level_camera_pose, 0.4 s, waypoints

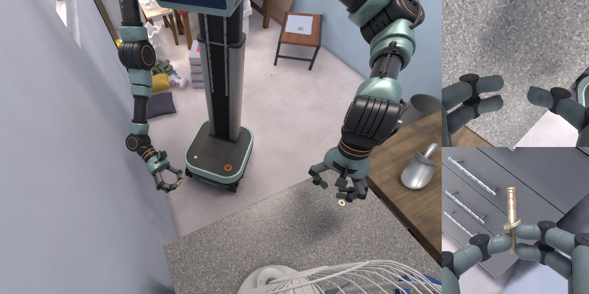R -196 721 295, 66 32 -68, -50 -49 -71, 2, tips 0 -12 129, 12 7 130, -12 8 130. L 268 524 199, 3 97 -23, -82 15 55, 23, tips 0 20 130, 12 -19 131, -12 -20 131. Camera 1455, -4 84 55, 100 4 0
R451680324566532432450451429002t500500500i500500500m500500500 L567631300503597477418515555023t500500500i500500500m500500500

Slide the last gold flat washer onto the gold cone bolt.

R451681324566532432449452428000t500508496i500494496m500492495 L578640297500600500419500558023
